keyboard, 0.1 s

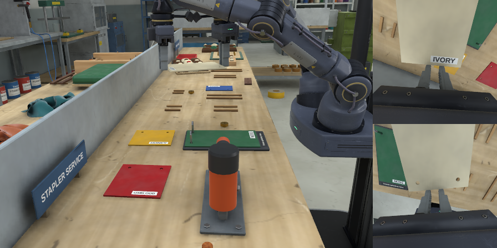R 117 186 1099, 2 100 1, -24 0 97, 15. L -75 184 1052, -2 100 -1, 25 0 -97, 16. Base. Camera 388, -1 34 94, 100 2 0

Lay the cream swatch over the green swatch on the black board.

L> x1 B 0 31 0.0
